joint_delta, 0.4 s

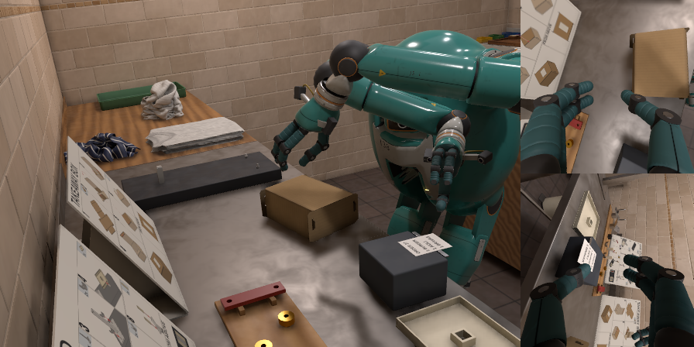R joints 119 -5 -91 93 18 -87 110, 406 311 147, 84 47 -27, 23 13 96, 46, tips 0 -33 145, 12 31 146, -12 31 147. L joints 102 62 -62 91 105 -70 47, 579 87 208, 21 -50 -84, -97 2 -25, 39, tips 0 28 145, 12 -28 146, -12 -28 147. Torso joints 440. Base. Camera 1151 813 542, -52 -77 -36, -81 59 -10

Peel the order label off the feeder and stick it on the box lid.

R467463457450451511529491t500504500i500496500m500495500 L499499500499500501499501t500499500i500500500m500501500 B500500500
